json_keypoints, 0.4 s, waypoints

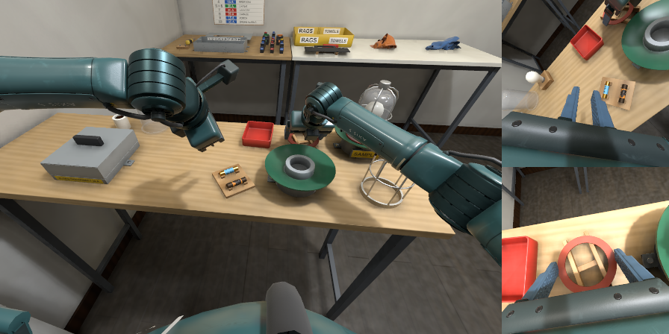R 695 -81 28, 57 4 -82, 9 -100 1, 96. L 492 140 156, 68 -6 -73, -64 -53 -56, 22. Base. Head 7 42. Camera 112 11 405, 74 10 -67, 13 -99 0
{"right": {"points": [626.0, -85.6, 126.2, 689.7, -22.8, 27.4, 699.9, -138.2, 28.7]}, "left": {"points": [410.2, 147.1, 243.5, 478.9, 129.1, 144.5, 505.6, 151.0, 167.8]}, "base": [0.0, 0.0, 0.000], "head": [0.130, 0.733]}

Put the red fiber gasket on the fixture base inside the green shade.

{"right": {"points": [611.7, -82.8, 178.3, 676.3, -21.9, 79.6, 685.2, -135.0, 80.8]}}
